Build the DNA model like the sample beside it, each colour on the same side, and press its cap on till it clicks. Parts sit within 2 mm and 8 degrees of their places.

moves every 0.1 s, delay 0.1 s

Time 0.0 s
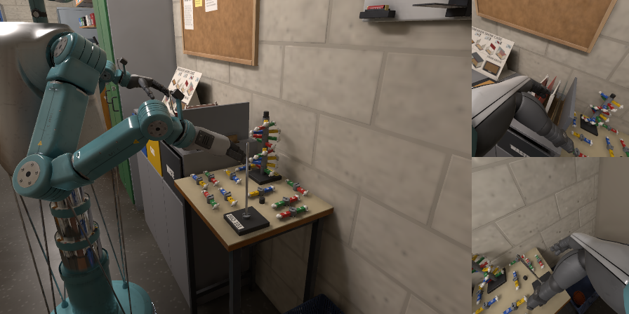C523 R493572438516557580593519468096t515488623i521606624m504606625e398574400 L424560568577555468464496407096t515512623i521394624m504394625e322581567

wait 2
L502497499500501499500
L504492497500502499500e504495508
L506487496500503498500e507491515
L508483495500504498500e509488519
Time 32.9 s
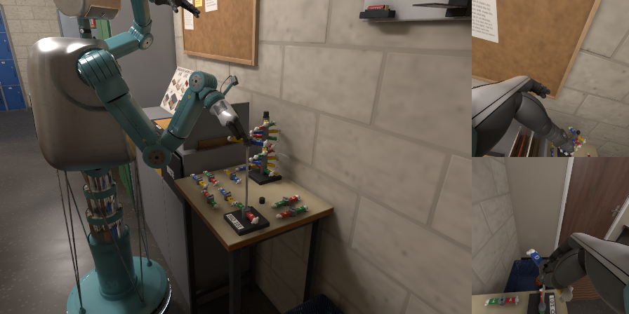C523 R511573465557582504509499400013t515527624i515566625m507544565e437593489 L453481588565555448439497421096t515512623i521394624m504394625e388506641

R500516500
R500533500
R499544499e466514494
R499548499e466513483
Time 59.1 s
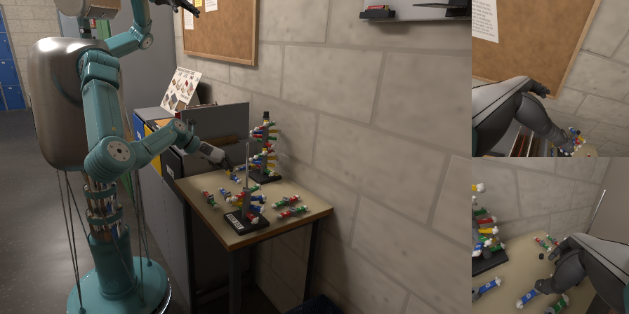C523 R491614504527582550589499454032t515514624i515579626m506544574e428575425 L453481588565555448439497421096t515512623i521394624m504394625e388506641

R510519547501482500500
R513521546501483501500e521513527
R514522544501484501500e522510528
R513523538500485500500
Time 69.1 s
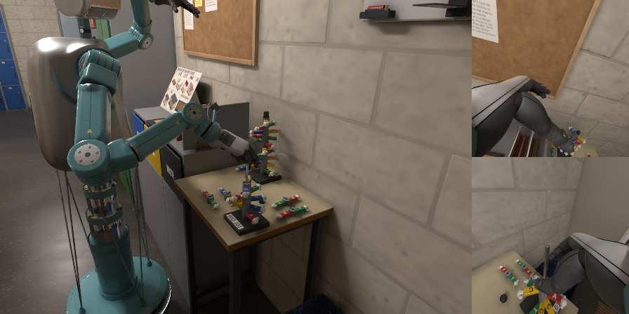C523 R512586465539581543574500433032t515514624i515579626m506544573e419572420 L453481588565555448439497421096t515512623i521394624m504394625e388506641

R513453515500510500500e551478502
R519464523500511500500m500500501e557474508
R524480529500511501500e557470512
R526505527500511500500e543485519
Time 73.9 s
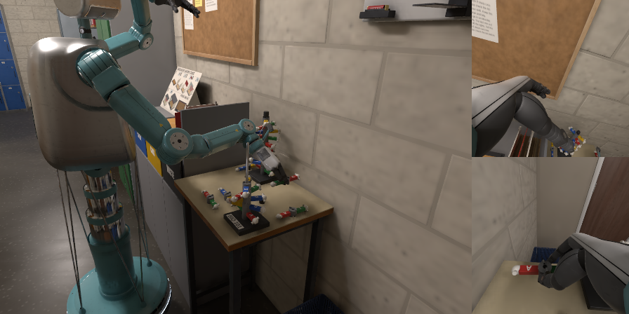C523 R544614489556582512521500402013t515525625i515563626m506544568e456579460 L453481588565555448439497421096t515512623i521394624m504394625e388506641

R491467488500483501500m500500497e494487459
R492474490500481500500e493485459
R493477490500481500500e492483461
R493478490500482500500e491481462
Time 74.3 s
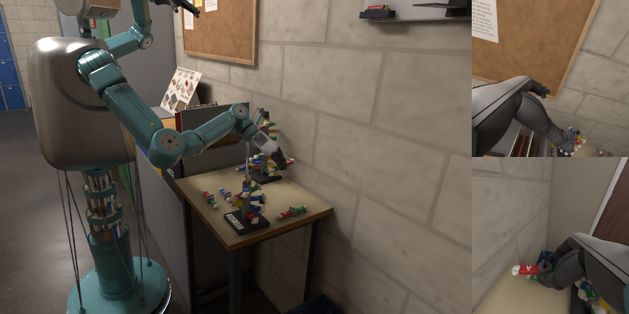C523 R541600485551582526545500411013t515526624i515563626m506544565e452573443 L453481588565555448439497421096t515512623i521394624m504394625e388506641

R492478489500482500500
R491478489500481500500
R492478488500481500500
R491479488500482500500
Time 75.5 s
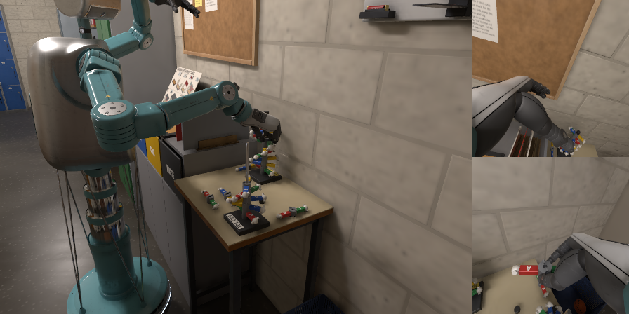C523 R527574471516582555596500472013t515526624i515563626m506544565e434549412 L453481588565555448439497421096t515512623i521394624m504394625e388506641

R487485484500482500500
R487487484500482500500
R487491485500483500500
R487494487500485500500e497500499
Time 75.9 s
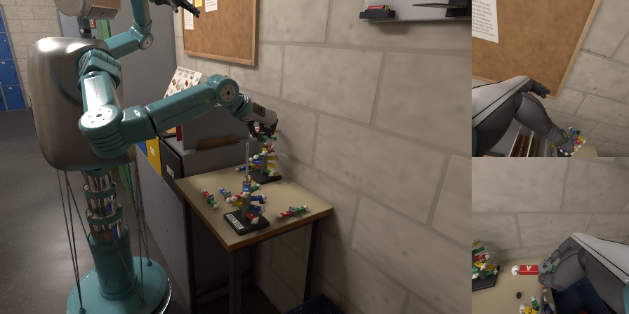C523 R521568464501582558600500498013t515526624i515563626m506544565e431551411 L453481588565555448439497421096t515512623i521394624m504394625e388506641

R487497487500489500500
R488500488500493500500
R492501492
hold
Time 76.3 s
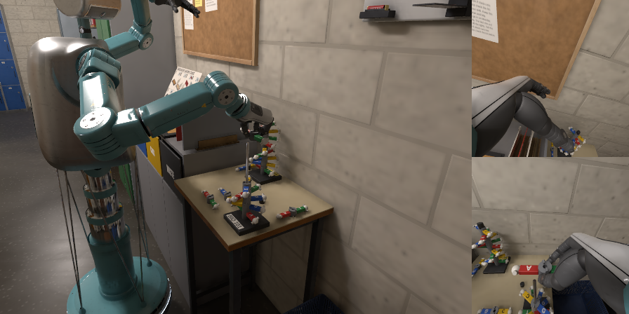C523 R516567459493582557599500512013t515526624i515563626m506544565e428553411 L453481588565555448439497421096t515512623i521394624m504394625e388506641

hold
hold
hold
R497501507
R493502513
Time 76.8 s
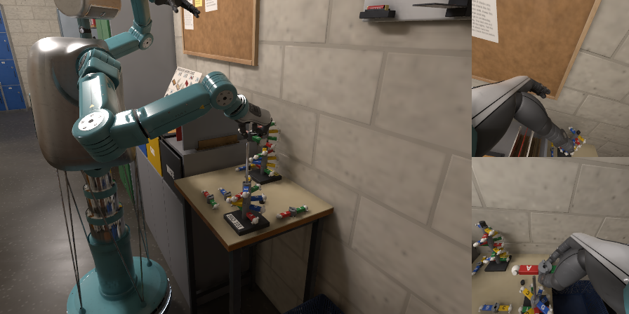C523 R515567459493582557599500512013t515526624i515563626m506544565e428553411 L453481588565555448439497421096t515512623i521394624m504394625e388506641

R493503513
R495503509500500501500
R497504504
R499505501
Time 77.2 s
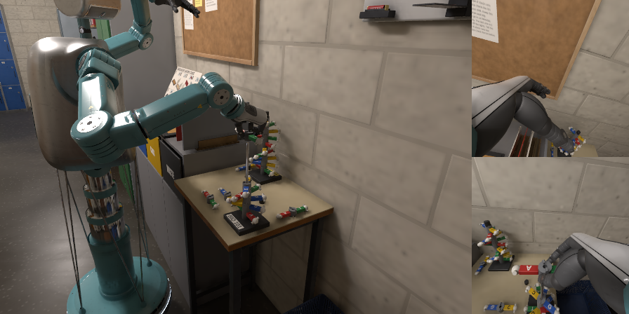C523 R512569464493582557599500512013t515526624i515563626m506544565e427554411 L453481588565555448439497421096t515512623i521394624m504394625e388506641

R500506500
R500507500
R500508500
R500510500
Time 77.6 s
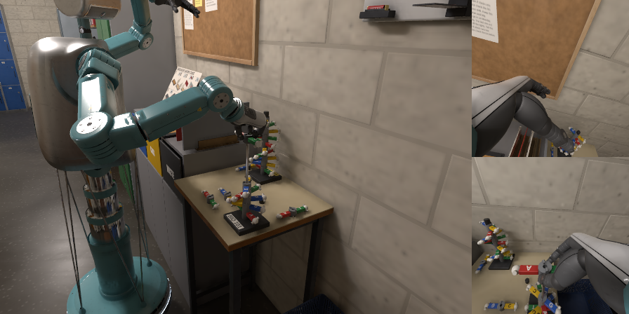C523 R512571464492582557599501512013t515526624i515563626m506544565e426555411 L453481588565555448439497421096t515512623i521394624m504394625e388506641

R500519500
R500530500
R500540500e492510502
R500545500
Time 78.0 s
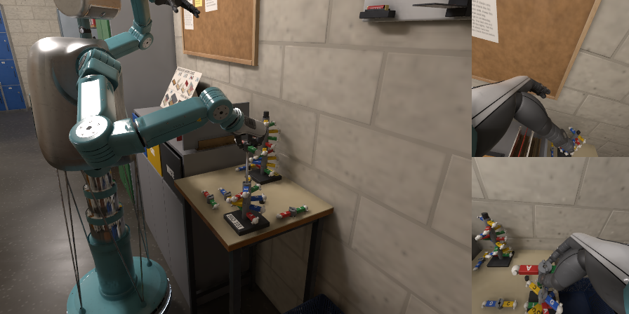C523 R512581464492582557599501512013t515526624i515563626m506544565e424558412 L453481588565555448439497421096t515512623i521394624m504394625e388506641

R500547500
R500544500
R500532500
R500520500
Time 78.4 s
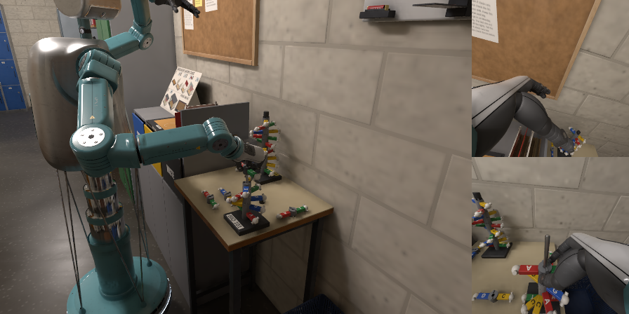C523 R512600464492582557599501512013t515526624i515563626m506544565e422564415 L453481588565555448439497421096t515512623i521394624m504394625e388506641

R500511500
R500508500
R500504500
hold
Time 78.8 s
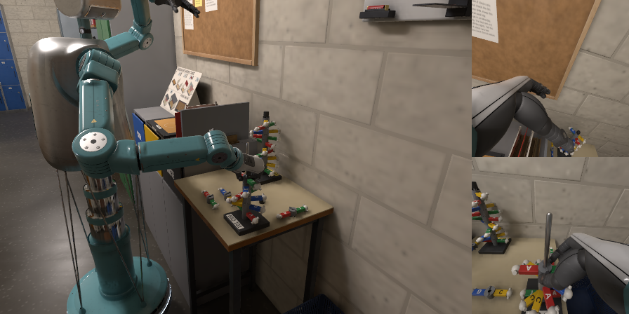C523 R512605464493582557599500512013t515526624i515563626m506544565e422565415 L453481588565555448439497421096t515512623i521394624m504394625e388506641

hold
Rt501504500i501495499
R500500500t499500500i500499500
Rt500499500i500501500
R500500500t500499500i500502500
Rt500498500i500503500
R501498499t500497500i500503500
R503490496t500492499i500510499m500500502
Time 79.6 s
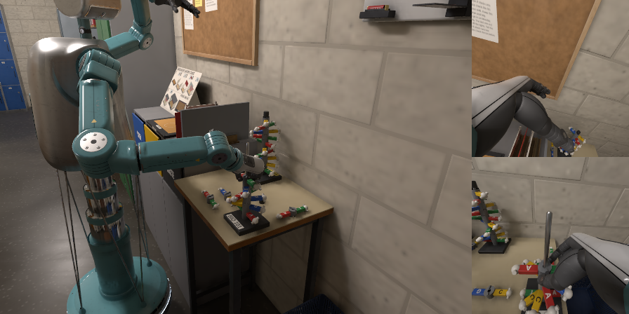C523 R512605464492582557599501512017t515523625i515566626m506544565e422565415 L453481588565555448439497421096t515512623i521394624m504394625e388506641

R507481492500501500500t500488499i500514499
R515481491499506499500t500492499i500511499m500500507
R522486492499513499500t500497500
R523490492498517499500m500500506
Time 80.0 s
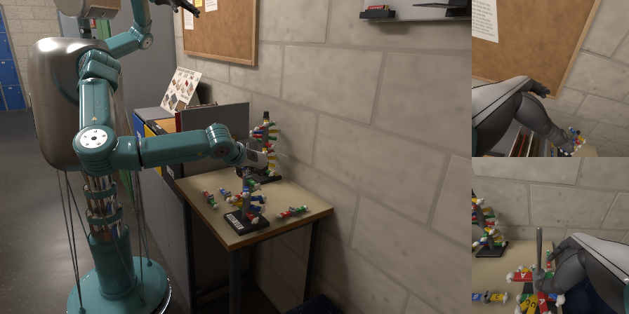C523 R517598461496582557600500506033t515513624i515579625m506544569e425562414 L453481588565555448439497421096t515512623i521394624m504394625e388506641

R520492492498518499500
R518490492498519498500m500500502
R517488491498519498500
R517486494497519498500
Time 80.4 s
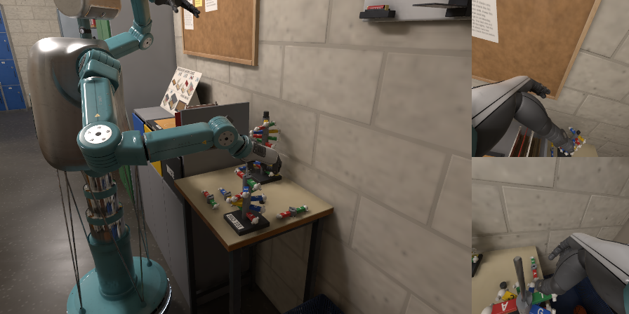C523 R526594457513584553598498479033t515514624i515580625m506544574e427561414 L453481588565555448439497421096t515512623i521394624m504394625e388506641

R517486495497519498500
R517484492498519497500
R515485489498519497500e510501505
R512491501497519498500e515500507
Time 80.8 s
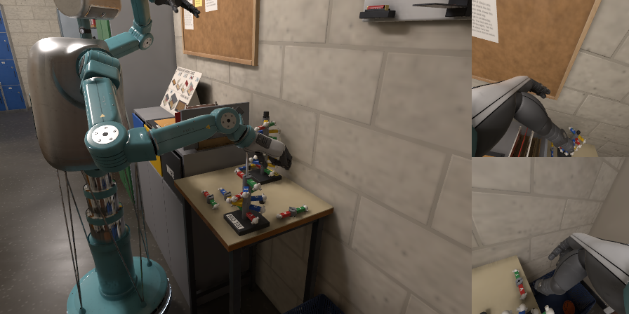C523 R534588453529585545588494453033t515514624i515580625m506544574e431561416 L453481588565555448439497421096t515512623i521394624m504394625e388506641

R510497517497519499500e522504513
R509504530497519499500
R508508537496519499500
R507513542496519499500
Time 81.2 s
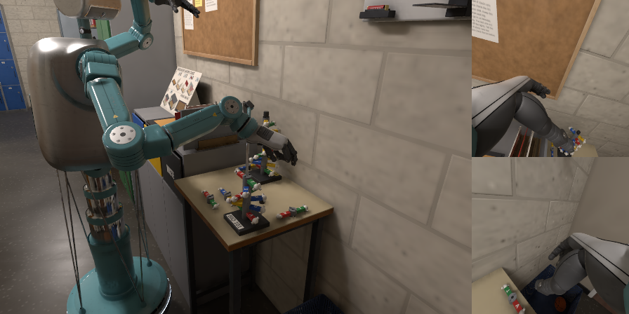C523 R539588461541586530572490431033t515514624i515580625m506544574e443565425 L453481588565555448439497421096t515512623i521394624m504394625e388506641

R506518544497518499500
R505527541499518499500
R503535533501518500500
R500544513504515501500
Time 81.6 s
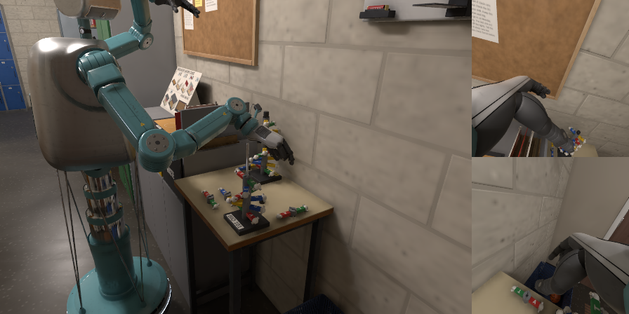C523 R541597478549586515550487414033t515514624i515580625m506544574e451577448 L453481588565555448439497421096t515512623i521394624m504394625e388506641

R498549494506512501500
R500551486507512502500e491511510
R503548487507514502500e497508515
R506539492505515502500e504505521
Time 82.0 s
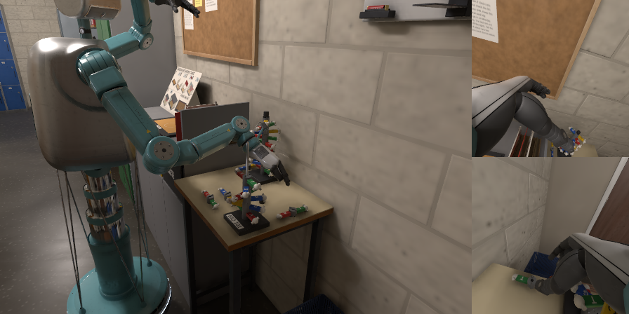C523 R541618476549586513532496405033t515514624i515580625m506544574e449582455 L453480588565555448439497421096t515512623i521394624m504394625e388506641

R506530497503514502500
R507521500501510501500
R507517501500507500500
R505510501
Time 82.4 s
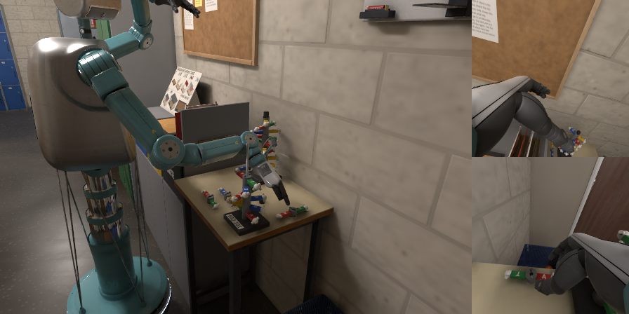C523 R544630475549587508515500401033t515514624i515580625m506544574e452583464 L453481588565555448439497421096t515512623i521394624m504394625e388506641

R502503501500501500500
hold
hold
R505511500t500503500i500498500
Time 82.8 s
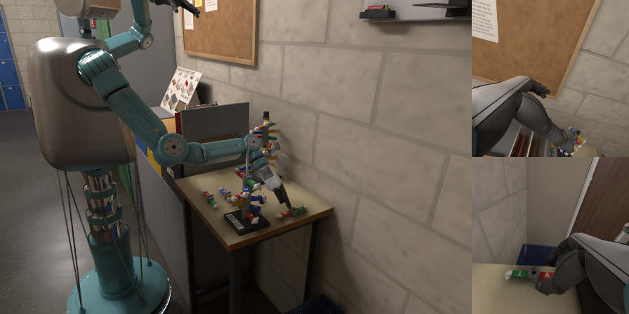C523 R545631475550587507513500401033t515514624i515580625m506544574e453583465 L453481588565555448439497421096t515512623i521394624m504394625e388506641

R510521501t500505500i500495500
R512522502
R510518501t500504500i500495500
R507513501t500504500i500496500
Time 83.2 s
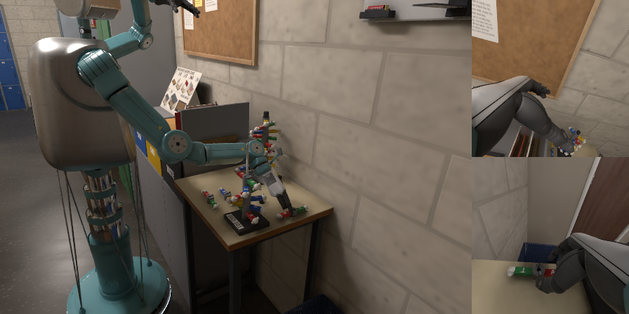C523 R549639475549587507513500401027t515518624i515575625m506544574e456580472 L453481588565555448439497421096t515512623i521394624m504394625e388506641

R504509501t500504500i500496500
R503504500t500504500i500496500
Rt500504500i500496500
Rt500504500i500496500
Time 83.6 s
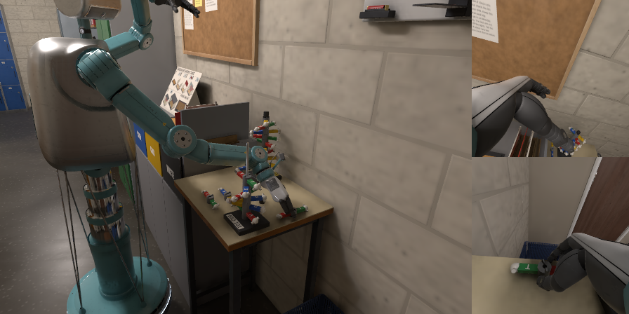C523 R551642475550587507513500401020t515522624i515571625m506544574e458579475 L453481588565555448439497421096t515512623i521394624m504394625e388506641

Rt500504500i500496500
Rt500504500i500496500
R500498500t500504500i500496500
R500488500t500504500i500496500
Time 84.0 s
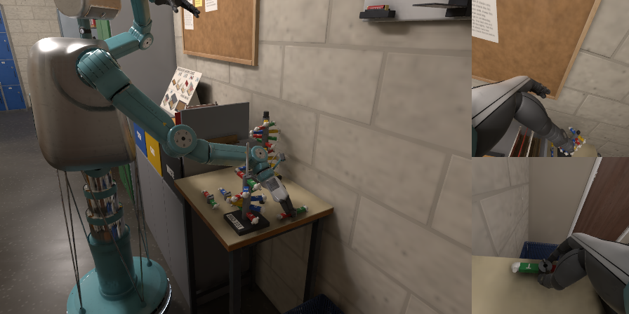C523 R551642475550587507513500401014t515526624i516567625m506544574e458579475 L453481588565555448439497421096t515512623i521394624m504394625e388506641

R502475501t500503499i500497499
R504460502t500505499i500495499m500500497
R506449505
R508444506t501507499i501493499m500500497e510488493
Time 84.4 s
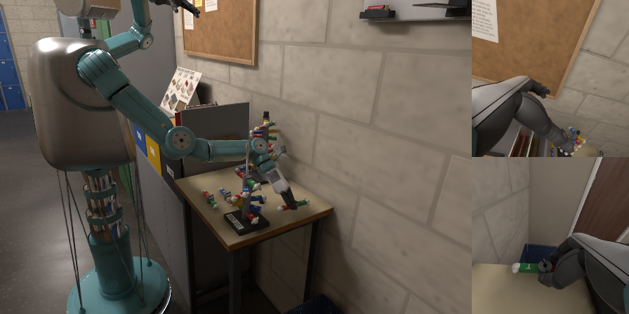C523 R552629476550587507513500401013t515527624i515566625m506544573e458579470 L453481588565555448439497421096t515512623i521394624m504394625e388506641

R508445506500499500500m500500497e511486494
R505452504500493500500t500508498i501492498m500500497e506491487
R503461502500486500500m500500497
R501470499500482500500
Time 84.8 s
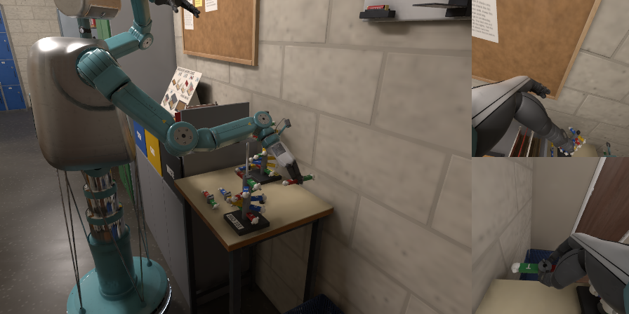C523 R555607479549587510520500402012t515528625i515565626m506544569e461575465 L453481589565555448439497421096t515512623i521394624m504394625e388506641

R499477499500480500500i501493498m500500497
R498481499500480500500
R498481498500480500500
R497481497500480500500
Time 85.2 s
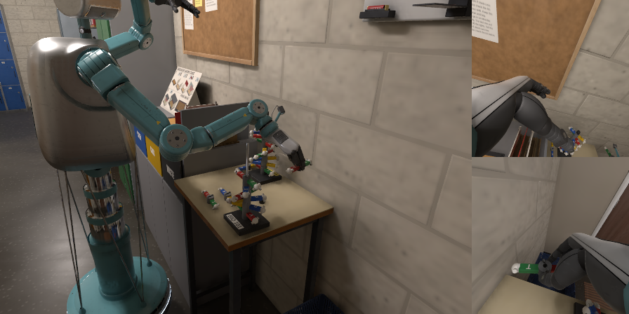C523 R554598479544587523547500412012t515528624i515565625m506544566e458573454 L453481588565555448439497421096t515512623i521394624m504394625e388506641

R496482497500480500500
R495482497501481500500m500501499e494488472
R494482496501481500500
R493483495500480500500
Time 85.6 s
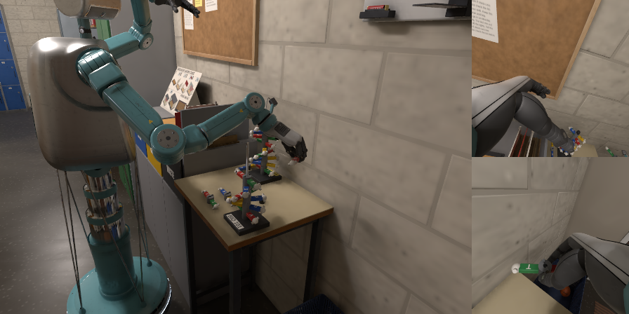C523 R552590478536587535570500429012t515528624i515565625m506544565e455569442 L453481588565555448439497421096t515512623i521394624m504394625e388506641

R492484495500480500500
R492484495500480500500
R491484494500480500500
R490485494500481500500
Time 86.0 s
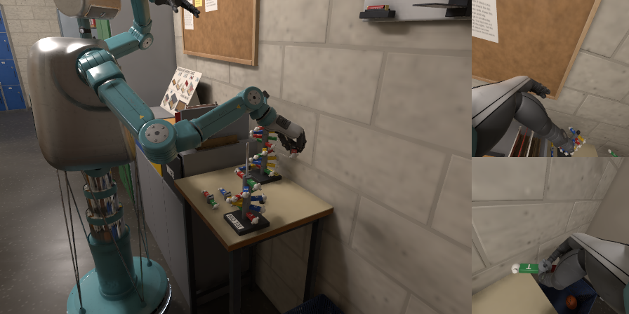C523 R548583476524587544588500453013t515528624i515565625m506545565e452563432 L453481588565555448439497421096t515512623i521394624m504394625e388506641

R489486494501481500500
R488487494501480501500
R488488493500480501500
R488489493500480500500
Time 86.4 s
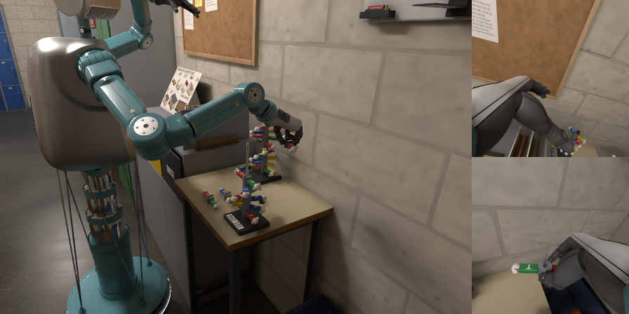C523 R543577474510587549598500480013t515528624i515565625m506545565e450557425 L453481588565555448439497421096t515512623i521394624m504394625e388506641

R487490493500480500500
R486490493500480500500
R486490493500480500500
R486491493500480500500
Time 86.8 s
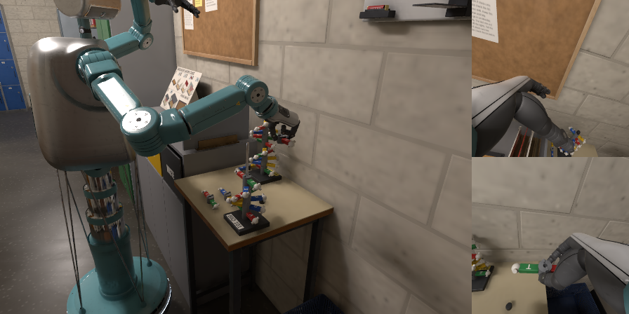C523 R536573471496587550600500509013t515528624i515565625m506545565e449553423 L453481588565555448439497421096t515512623i521394624m504394625e388506641

R486492493500480500500
R486493493500480500500
R485494493500481501500
R485494493500481501500
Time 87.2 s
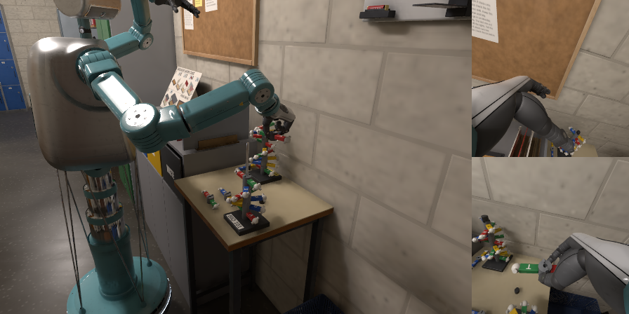C523 R530569468482587546593499538013t515528624i515565625m506545565e450551423 L453481588565555448439497421096t515512623i521394624m504394625e388506641

R484495493500480500500t502507498
R485496493500482500500
R486498494499485500500
R486500494499489500500
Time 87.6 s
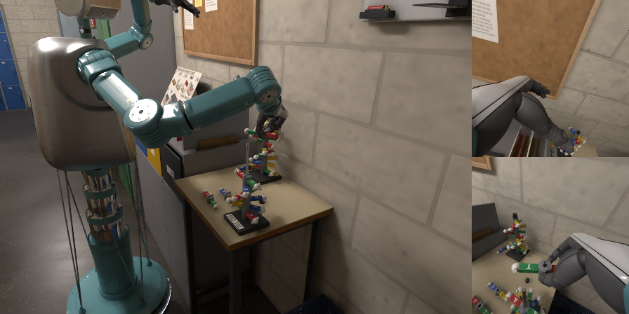C523 R523567464470587540579500561013t516528624i515565625m506545565e452549424 L453481588565555448439497421096t515512623i521394624m504394625e388506641

R486501494500492500500
R490501496
hold
hold
